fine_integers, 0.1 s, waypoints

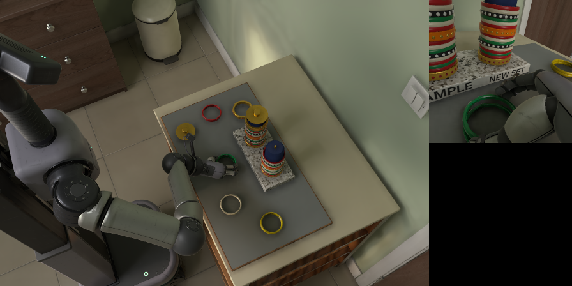R 490 -66 837, 57 35 -74, 59 -81 7, 62, tips 13 2 105, 20 75 105, 5 79 105, -8 34 52. Base. Camera 272 -633 2117, 15 45 -88, 92 -39 -5
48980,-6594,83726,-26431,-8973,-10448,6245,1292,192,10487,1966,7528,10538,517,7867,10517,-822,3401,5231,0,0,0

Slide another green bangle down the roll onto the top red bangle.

49936,-7182,88262,-26365,-8930,-10486,4810,1262,745,10529,1959,7507,10539,521,7422,10516,-822,3402,5073,2,-12,1
